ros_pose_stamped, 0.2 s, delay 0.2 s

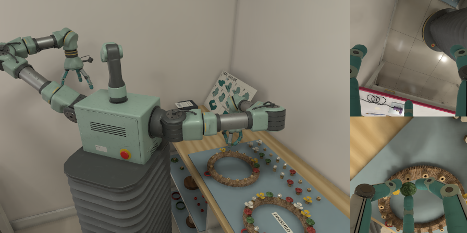R 416 -393 909, 0 0 -100, -54 -84 0, 27, tips 0 -22 146, 19 11 146, -19 11 146. L 264 399 1198, 0 0 -100, 0 -100 0, 142, tips 0 82 147, 71 -41 147, -71 -41 147. Base. Camera -695 -488 1657, 83 30 -48, 34 -94 -1
right_pose: {position: {x: 0.4165, y: -0.3927, z: 0.9094}, orientation: {x: 0.960, y: -0.280, z: 0.001, w: 0.002}}
right_gripper: {position: 0.0273}
right_thumb: {thumb_x: 0.0000, thumb_y: -0.0216, thumb_z: 0.1460}
right_index: {index_x: 0.0190, index_y: 0.0106, index_z: 0.1459}
right_middle: {middle_x: -0.0187, middle_y: 0.0108, middle_z: 0.1462}
left_pose: {position: {x: 0.2637, y: 0.3989, z: 1.1979}, orientation: {x: 1.000, y: 0.000, z: -0.001, w: 0.001}}
left_gripper: {position: 0.1421}
left_thumb: {thumb_x: 0.0000, thumb_y: 0.0820, thumb_z: 0.1466}
left_index: {index_x: 0.0711, index_y: -0.0410, index_z: 0.1465}
left_middle: {middle_x: -0.0711, middle_y: -0.0410, middle_z: 0.1465}
base: {forward: 0.0000, left: 0.0000, turn_left: 0.000}

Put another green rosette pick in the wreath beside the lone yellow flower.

right_pose: {position: {x: 0.4152, y: -0.3910, z: 0.9071}, orientation: {x: 0.960, y: -0.279, z: 0.000, w: 0.001}}
right_gripper: {position: 0.0123}
right_thumb: {thumb_x: 0.0000, thumb_y: -0.0163, thumb_z: 0.1441}
right_index: {index_x: 0.0120, index_y: 0.0086, index_z: 0.1439}
right_middle: {middle_x: -0.0121, middle_y: 0.0070, middle_z: 0.1435}
left_pose: {position: {x: 0.2636, y: 0.3988, z: 1.1979}, orientation: {x: 1.000, y: 0.000, z: 0.000, w: 0.001}}
base: {forward: -0.0001, left: -0.0001, turn_left: 0.000}
